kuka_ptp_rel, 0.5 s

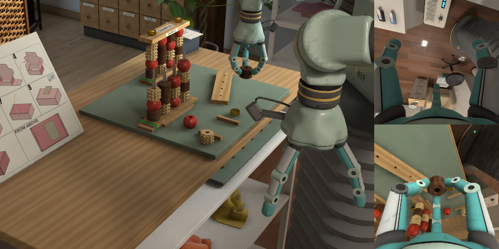R joints 107 111 -106 129 -133 115 81, 218 -509 131, 0 0 -100, 18 98 0, 33, tips 0 -24 146, 21 12 146, -21 12 146. L joints -23 127 28 114 -86 92 -81, 390 357 310, 0 0 -100, 0 -100 0, 142, tips 0 82 147, 71 -41 147, -71 -41 147. Torso joints 427. Base. Camera 731 1064 826, -19 -86 -48, -98 19 3

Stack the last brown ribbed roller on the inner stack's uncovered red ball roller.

R: PTP_REL {A1 -0.44, A2 -18.79, A3 4.89, A4 -15.35, A5 4.01, A6 3.13, A7 -1.24}
R: GRIP(18.2)
L: PTP_REL {A1 0.19, A2 -0.09, A3 -0.04, A4 0.18, A5 -0.05, A6 0.05, A7 0.08}
